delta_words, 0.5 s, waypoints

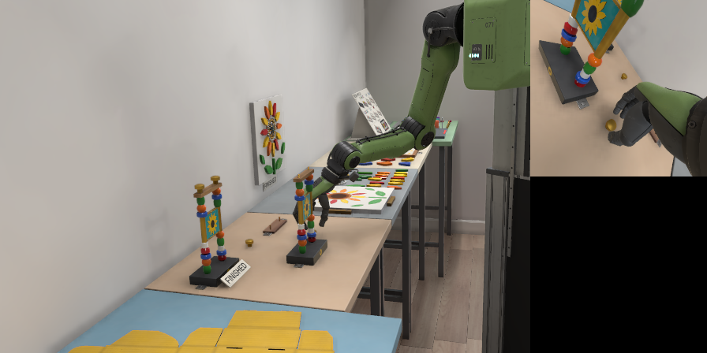R 110 513 1582, -2 99 12, -99 0 -16, 35, tips 15 22 125, 24 72 126, 6 72 125, -10 40 66. Base. Camera 554, -1 22 97, 100 6 0

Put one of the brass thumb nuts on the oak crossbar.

R left 3 down 22 away 1 ccw 1 close 19t500509500i500487500m500490500r500500500 B500500501
